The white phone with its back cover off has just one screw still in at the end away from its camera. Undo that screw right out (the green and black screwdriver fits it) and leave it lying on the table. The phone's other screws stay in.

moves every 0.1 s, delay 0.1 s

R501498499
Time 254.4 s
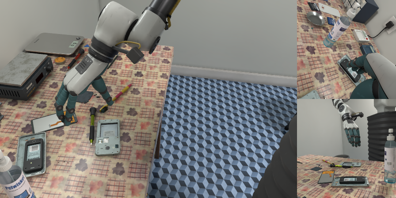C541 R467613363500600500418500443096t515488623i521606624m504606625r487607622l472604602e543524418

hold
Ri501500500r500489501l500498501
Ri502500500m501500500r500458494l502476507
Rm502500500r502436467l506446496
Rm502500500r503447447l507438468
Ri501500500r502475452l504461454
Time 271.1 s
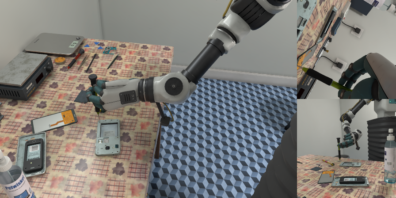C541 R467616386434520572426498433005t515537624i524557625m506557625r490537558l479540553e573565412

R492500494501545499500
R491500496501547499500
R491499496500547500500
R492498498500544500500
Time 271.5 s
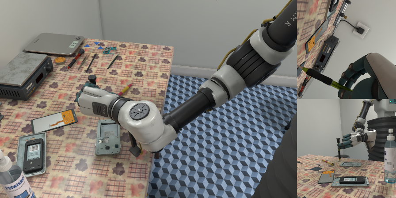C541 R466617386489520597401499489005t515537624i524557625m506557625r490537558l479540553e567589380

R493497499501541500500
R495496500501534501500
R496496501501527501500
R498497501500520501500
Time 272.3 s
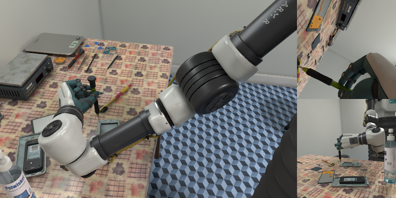C541 R465617385555520581417499556005t515537624i524557625m506557625r490537558l479540553e532580347

hold
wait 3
R502498501
hold
hold
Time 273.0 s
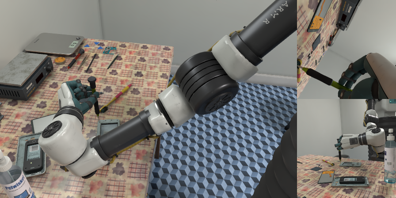C541 R465618385555520581417499556005t515537624i524557625m506557625r490537558l479540553e532580347

hold
R502500500
R503503500
R503504500
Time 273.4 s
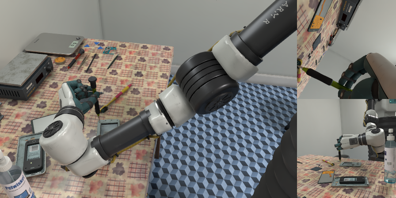C541 R465618386555520581417499556005t515537624i524557625m506557625r490537558l479540553e532580347

R502504500
R501502500500500501500
R502501499500499501500
R503500499500495500500
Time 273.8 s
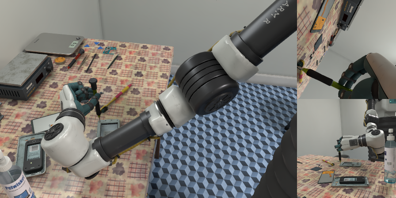C541 R465620386555520581417498556005t515537624i524557625m506557625r490537558l479540553e531579346

R503501499499491500500
R504501499499486500500
R505501499500482500500
R507501499500475499500
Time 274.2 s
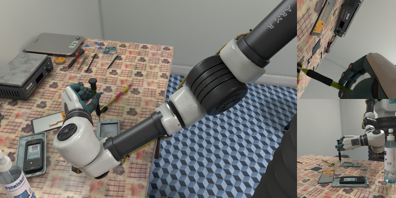C541 R465620386542520588410498543005t515537624i524556625m506557625r490537558l479540553e538584351

R508501499500469499500
R510501500500462500500
R510501501500456500500
R511500502500452500500
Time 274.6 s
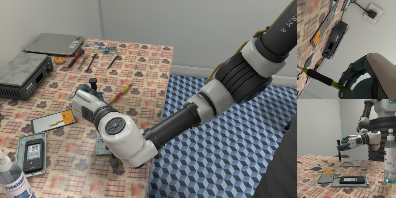C541 R466620386498520598400498499005t515537624i524557625m506557625r490537558l479540553e558591367

R510500503500452500500
R509500503500455499500
R507500502500459499500
R505500502500463499500
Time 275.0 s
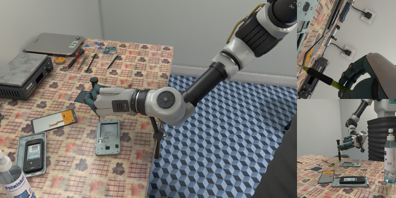C541 R468619386440519578420498439005t515537624i524557625m506557625r490537558l479540553e575578399

R504500503500465499500
R503500504500466499500
R503501504500466499500
R502501505500465499500
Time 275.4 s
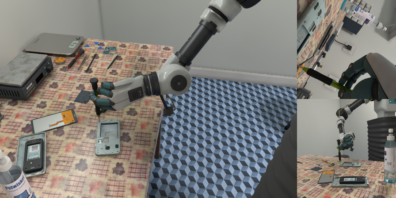C541 R468619387411519541458498409005t515537624i524557625m506557625r490537558l479540553e566553419

R502500505500466499500
R501500505501470499500
R500501504501476499500
R500501503501481498500
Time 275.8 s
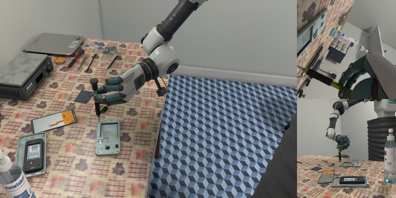C541 R468620387402519499501498400005t515537624i524557625m506557625r490537558l479540553e554541421

R500500503501485498500
R500496502501491499500
R500492501
R501490498500503500500
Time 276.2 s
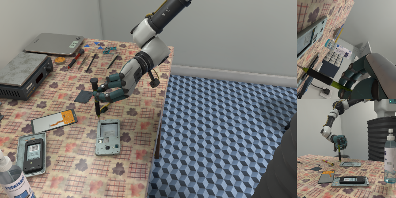C541 R468619388404520481519499402005t515537624i524557625m506557625r490537558l479540553e551540420

R501490495500509500500
R501493494500516500500
R501495494500522500500
R500497494500528501500
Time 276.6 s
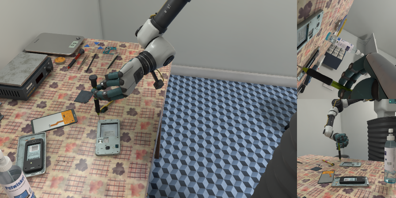C541 R468617387402520497503498400005t515537624i524557625m506557625r490537558l479540553e550535421

R500498493500532501500
R499498493500534500500
R498498493500535500500
R497498493500535500500
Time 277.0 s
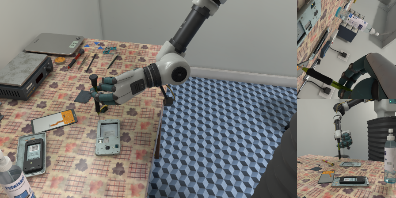C541 R468617387411520540459499409005t515537624i524557625m506557625r490537558l479540553e559543422

R496498493500535501500
R494498493500538501500
R493498493500541500500
R492499493500544500500
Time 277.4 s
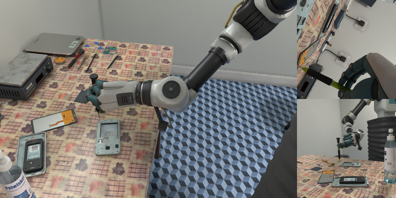C541 R467616386448520583415498448005t515537624i524557625m506557625r490537558l479540553e575578399

R491499495501545500500
R491499496500547500500
R491499497500546500500
R492498498500542500500
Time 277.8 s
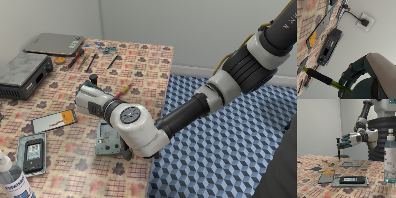C541 R466617386501521598400499501005t515537624i524557625m506557625r490537558l479540553e564590375

R494497499501535500500
R496496500501529500500
R498496501501522501500
R499496501500516501500
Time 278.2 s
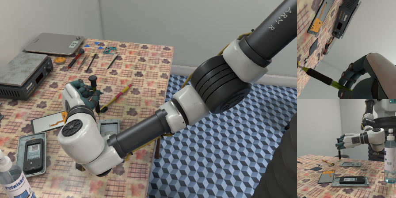C541 R465617386545520587411499546005t515537624i524557625m506557625r490537558l479540553e541586354

R500499501500509500500
R501501500
hold
hold
